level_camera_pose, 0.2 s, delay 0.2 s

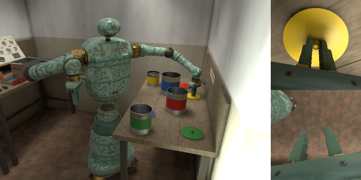R -319 471 941, 1 100 0, -7 0 -100, 33. L 523 696 1533, 0 100 0, -82 0 -57, 14. Base. Camera 1537, 0 39 92, 100 -1 0
R420618485501600500493500400033 L631674633500600500418500443014 B500500500

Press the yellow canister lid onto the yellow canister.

L630666634501600501418501443000
